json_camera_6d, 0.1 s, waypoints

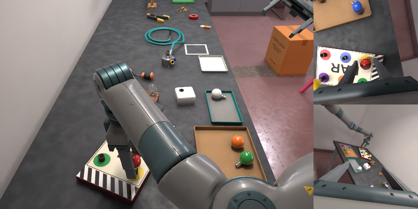R 464 -313 939, -76 58 -29, -64 -72 26, 128. L -61 157 662, 10 79 61, -15 62 -77, 62. Camera 603, -1 -78 -63
{"right": {"position": [0.464, -0.313, 0.939], "rotation": [0.062, -0.385, -0.921, -0.642, -0.722, 0.258], "gripper": 0.128}, "left": {"position": [-0.061, 0.157, 0.662], "rotation": [0.984, 0.011, -0.176, -0.145, 0.617, -0.774], "gripper": 0.062}}

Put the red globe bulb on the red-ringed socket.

{"right": {"position": [0.464, -0.313, 0.940], "rotation": [0.064, -0.384, -0.921, -0.641, -0.723, 0.257], "gripper": 0.128}, "left": {"position": [-0.061, 0.157, 0.661], "rotation": [0.632, 0.328, -0.702, -0.765, 0.410, -0.497], "gripper": 0.062}}
